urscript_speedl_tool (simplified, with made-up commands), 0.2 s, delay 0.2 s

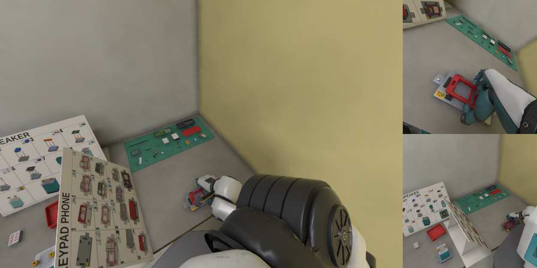R 6 695 310, -9 99 -8, -50 3 86, 31, tips 16 15 108, 16 79 108, 6 44 68, -10 41 61, -21 40 55. Base. Head -48 45. Camera 703, 0 71 71, 100 0 0

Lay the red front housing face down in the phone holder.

speedl(in_tool([0.002, 0.000, -0.004, 0.01, -0.02, 0.00]), a=5)
rq_move(182)
set_thumb([0.000, 0.000, 0.000])
set_index([0.000, 0.000, 0.000])
set_middle([0.000, 0.000, 0.000])
set_ring([0.000, 0.000, 0.000])
set_little([0.000, 0.000, 0.000])
set_base([0.000, 0.000, 0.00])
set_head([0.00, 0.00])
